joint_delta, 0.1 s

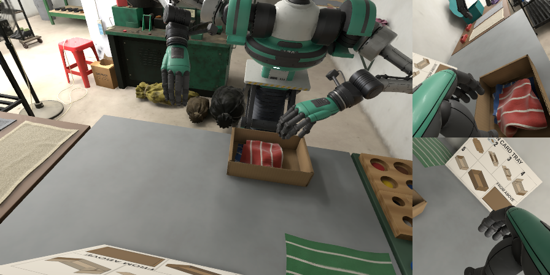R joints 42 108 -31 130 89 -43 23, 444 -324 1013, 10 2 -99, 97 24 10, 60, tips 15 9 125, 21 85 125, 4 84 126, -13 85 122, -28 87 109. L joints 70 51 -66 118 85 -48 -13, 445 11 938, 8 -23 -97, -30 92 -25, 60, tips 15 -9 124, 21 -84 125, 4 -84 125, -12 -85 121, -28 -87 109. Torso joints 229. Base. Camera 1019 -170 1357, -76 -10 -65, -17 98 5

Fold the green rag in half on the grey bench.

Rt500500500m500500500l500501500 L503479494497477499523501t500500500i500500500m500500500r500500500l500501500 B501511499
